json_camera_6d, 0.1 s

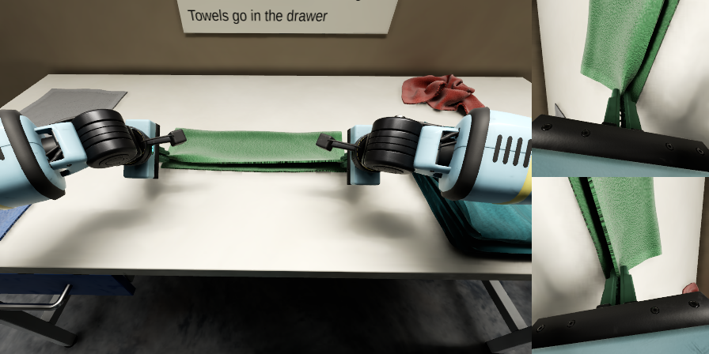R 185 -36 578, -1 4 100, 2 -100 4, 3. L -241 -49 589, 2 4 100, -2 100 -4, 4. Base. Head 0 46. Camera 1215, 0 -70 -72
{"right": {"position": [0.185, -0.036, 0.578], "rotation": [-1.000, -0.019, -0.010, 0.018, -0.999, 0.043], "gripper": 0.003}, "left": {"position": [-0.241, -0.049, 0.589], "rotation": [1.000, 0.017, -0.016, -0.018, 0.999, -0.038], "gripper": 0.004}, "base": [0.000, 0.000, 0.000], "head": [0.000, 0.801]}

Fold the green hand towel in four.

{"right": {"position": [0.185, -0.037, 0.576], "rotation": [-1.000, -0.013, -0.004, 0.013, -0.999, 0.043], "gripper": 0.020}, "left": {"position": [-0.241, -0.050, 0.587], "rotation": [1.000, 0.017, -0.016, -0.018, 0.999, -0.039], "gripper": 0.020}, "base": [0.000, 0.000, 0.000], "head": [0.000, 0.801]}
